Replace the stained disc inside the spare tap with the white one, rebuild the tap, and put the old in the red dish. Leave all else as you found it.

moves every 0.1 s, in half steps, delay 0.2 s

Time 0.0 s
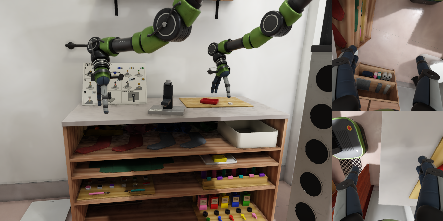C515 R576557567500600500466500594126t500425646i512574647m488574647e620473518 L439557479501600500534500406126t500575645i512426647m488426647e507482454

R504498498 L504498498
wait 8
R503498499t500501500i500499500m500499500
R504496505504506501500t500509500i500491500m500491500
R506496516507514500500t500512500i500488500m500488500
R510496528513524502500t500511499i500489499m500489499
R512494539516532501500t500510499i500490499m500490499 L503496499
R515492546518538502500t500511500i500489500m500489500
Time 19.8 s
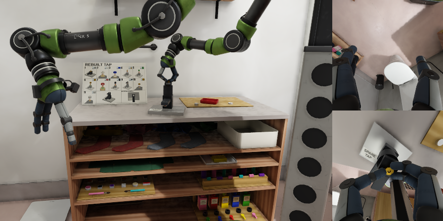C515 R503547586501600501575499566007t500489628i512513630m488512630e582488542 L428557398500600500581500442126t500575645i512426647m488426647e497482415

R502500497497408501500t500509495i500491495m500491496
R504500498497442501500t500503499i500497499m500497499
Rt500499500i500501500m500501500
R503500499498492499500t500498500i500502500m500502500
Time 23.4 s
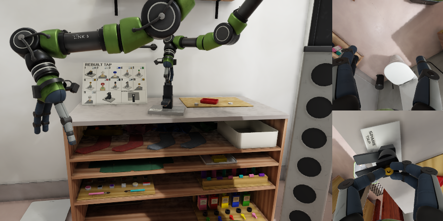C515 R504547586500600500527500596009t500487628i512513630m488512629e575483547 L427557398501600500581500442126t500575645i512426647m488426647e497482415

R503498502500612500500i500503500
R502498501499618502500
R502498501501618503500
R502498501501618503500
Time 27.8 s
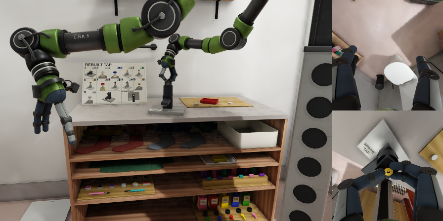C515 R504547586500600501554499584008t500487627i512512630m488512630e579486545 L428557398500600500581500442126t500575645i512426647m488426647e497482415

R504500498497444501500t500502499i500499499m500499499
R504500498497474501500t500499500i500501500m500501500
Rt500498500i500502500m500502500
Rt500497500i500503500m500504500
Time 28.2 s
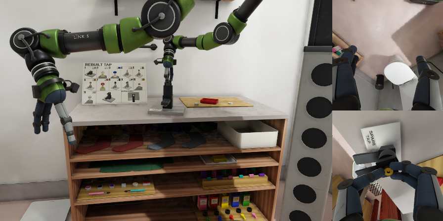C515 R504547586500600500518500598009t500486628i512513629m488512629e574481548 L427557398500600500581500442126t500575645i512426647m488426647e497482415

Ri500503500
Rt500498500
hold
hold
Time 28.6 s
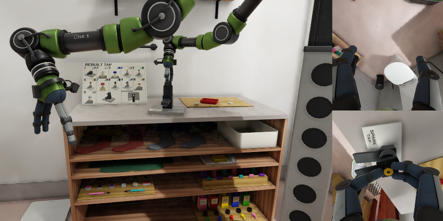C515 R504547586500600500517500598015t500483627i512516629m488516629e574481548 L428557398500600500581500442126t500575645i512426647m488426647e497482415

R502498501500540500500t500499500
R502498501500580500500
R503498499500610500500t500501500
R503498499500620500500
R503498499499622502500
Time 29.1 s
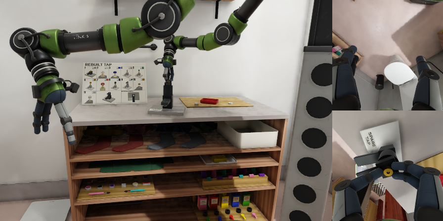C515 R503547586500600500542500591016t500482627i512516629m488516629e579485545 L427557398501600500581500442126t500575645i512426647m488426647e497482415

R502498501499624502500
R502500501501624503500
R502500501502622501500t500502502i500497501m500497501
R503500499502622501500
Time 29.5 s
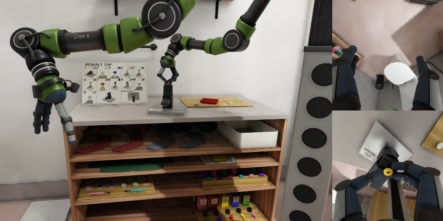C515 R504547586501600500591499541015t500483627i512516629m488516629e587492537 L428557398500600500581500442126t500575645i512426647m488426647e497482415

R503498499501612503500t500501500i500499500m500499500
R503500499501560503500t500510493i500493496m500493496
R502500501502498501500t500511492i500492495m500493495
R503500499500438500500t500510495i500491496m500492497
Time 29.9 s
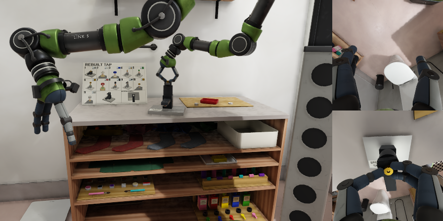C515 R503547586500600500597500476011t500485628i512514630m488513630e591495531 L428557398500600500581500442126t500575645i512426647m488426647e497482415

R503500499500404500500t500506498i500493497m500494498
R503500499499388502500
R500500500499382502500t500507496i500492496m500494497
R503500499499380502500t500508496i500491496m500493497
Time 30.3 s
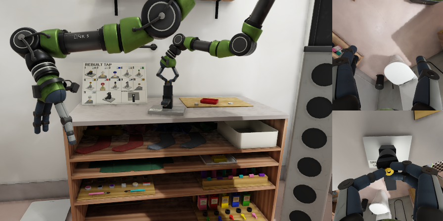C515 R504547586501600500600499507008t500488627i512513629m488512629e589494535 L428557398500600500581500442126t500575645i512426647m488426647e497482415

R503500499499380502500t500507497i500493497m500494498
R503500499497380501500
R503500499497382501500
R504500498497394501500
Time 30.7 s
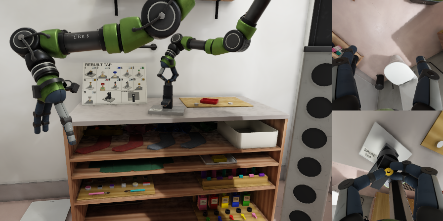C515 R504547586500600501573499568008t500487627i512513630m488512629e582488542 L428557398500600500581500442126t500575645i512426647m488426647e497482415

R504500498497416501500t500505498i500495498m500496499
R503500499497466501500t500502499i500498499m500498499
R503500499498518499500t500499500i500501500m500501500
R503502499498566499500t500498500i500502500m500502500
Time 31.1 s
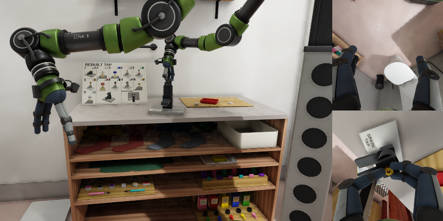C515 R504547586499600501525500597008t500487628i512513630m488512629e575482548 L428557398500600500581500442126t500575645i512426647m488426647e497482415

R504500501498596499500t500497500i500504500m500503500
R504500501500612500500m500503500
R502498501499618502500t500498500
R502500501501620503500
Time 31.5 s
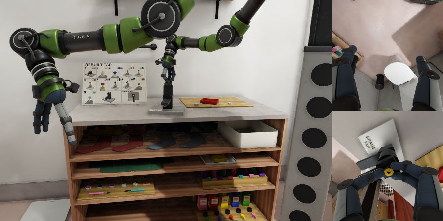C515 R503547586500600500557500582013t500485628i512515630m488514629e581487543 L428557398500600500581500442126t500575645i512426647m488426647e497482415

R502500501501620503500t500499500
R503500499502620501500
R503498499500616500500t500502502i500497501m500497501
R502498501501604503500i500496501
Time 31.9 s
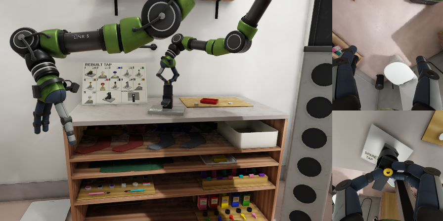C515 R503547586500600500596500527016t500483628i512517630m488516629e589493535 L428557398500600500581500442126t500575645i512426647m488426647e497482415

R502500501501582503500t500498501i500501500m500501501
R502500501501532503500t500506495i500495497m500496497
R503502499500480500500t500516489i500487493m500487493
R503500499500432500500t500519487i500485492m500485492
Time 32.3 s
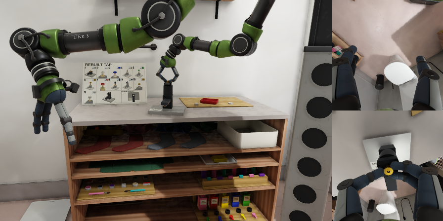C515 R503547586500600500595500470012t500485628i512514630m488514630e591496531 L428557398500600500581500442126t500575645i512426647m488426647e497482415

R503498499500402500500t500514492i500488494m500488495
R501500498499388502500t500511493
R501500498499382502500t500510495i500489495m500489495
R501500498499380502500t500509495i500490495m500490495
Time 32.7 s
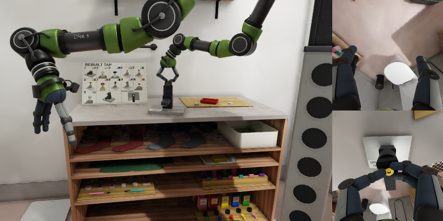C515 R504547586501600500600499507007t500489626i512513629m488513629e589494535 L428557398500600500581500442126t500575645i512426647m488426647e497482415

R503500499499380502500t500508496i500491496m500491496
R503500499496378502500t500507496i500492496m500492496
R504500498496382502500
R504500498497394501500t500506497i500493496m500493497
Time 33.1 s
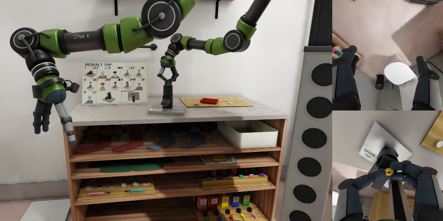C515 R504547586501600501573499568007t500488627i512513630m488512629e582488543 L428557398500600500581500442126t500575645i512426647m488426647e497482415

R504500498497416501500t500505498i500495498m500495498
R503500499497466501500t500502499i500498499m500498499
R503500499497518501500t500499500i500501500m500501500
R503502499498568499500t500498500i500502500m500502500
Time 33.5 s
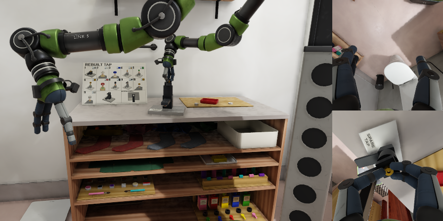C515 R504547586500600501525499597008t500487627i512513630m488512629e575482548 L428557398500600500581500442126t500575645i512426647m488426647e497482415

R503500499500598500500t500497500i500504500m500503500
R503500499500612500500i500503500
R503498499499618502500
R502498501499618502500
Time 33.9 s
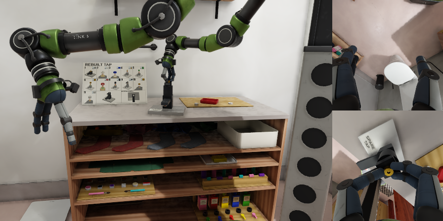C515 R503547586501600500564499577014t500484627i512516629m488515629e581488543 L428557398500600500581500442126t500575645i512426647m488426647e497482415

R502498501499618502500t500500499
R502498501501618503500
R503498499502616501500t500501502i500497501m500497501
R503498499502604501500t500502503i500496501
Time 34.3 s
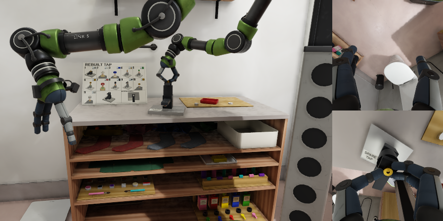C515 R503547586501600500596499527015t500484627i512516629m488516629e588493535 L428557398500600500581500442126t500575645i512426647m488426647e497482415

R502498501501582503500t500501500i500498500m500499500
R502500501501534503500t500510492i500493495m500493495
R503502499500480500500t500510492i500493495
R503500499500432500500t500507497i500494497m500494498
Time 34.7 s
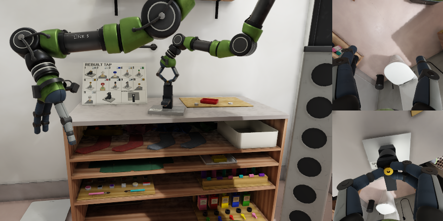C515 R503547586500600500596500471011t500485628i512513630m488513630e591496531 L428557398500600500581500442126t500575645i512426647m488426647e497482415

R501498498500402500500t500507498i500493498m500493498
R501498498499388502500t500509496i500491496m500491497
R501500498499382502500t500511494i500490495m500490496
R503500499499382502500i500489494
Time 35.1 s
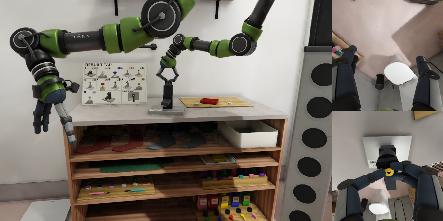C515 R504547586501600500599499515007t500488627i512513629m488512629e589494535 L428557398500600500581500442126t500575645i512426647m488426647e497482415

R503500499499380502500t500510495i500490496
R503500499499380502500t500508496i500491496m500491496
R503500499497382501500i500492496m500492496
R503500499497396501500t500507497m500493497
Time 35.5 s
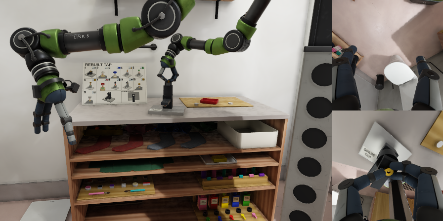C515 R504547586501600501573499569007t500488627i512512630m488512629e582488543 L428557398500600500581500442126t500575645i512426647m488426647e497482415

R504500498497414501500t500505498i500495498m500495498
R504500498497446501500t500502499i500498499m500498499
Rt500499500i500501500m500501500
R503502499498494499500t500498500i500502500m500502500
